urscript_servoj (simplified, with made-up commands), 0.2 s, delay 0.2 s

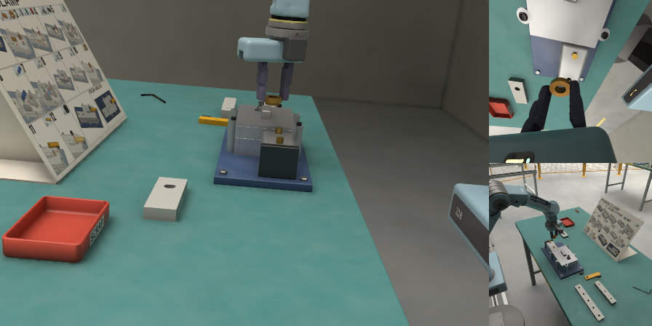R joints 38 31 49 106 -45 65 -109, 532 -21 143, 0 1 -100, -91 -41 0, 30. Torso joints 506. Base. Camera 571 902 317, 1 -95 -31, -100 -4 8
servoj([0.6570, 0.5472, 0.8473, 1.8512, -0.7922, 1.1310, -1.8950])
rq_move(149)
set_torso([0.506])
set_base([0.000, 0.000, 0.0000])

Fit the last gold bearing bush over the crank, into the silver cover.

servoj([0.7626, 0.5598, 0.7214, 1.7492, -0.7474, 1.1735, -1.7978])
rq_move(183)
set_base([0.000, 0.000, -0.0003])
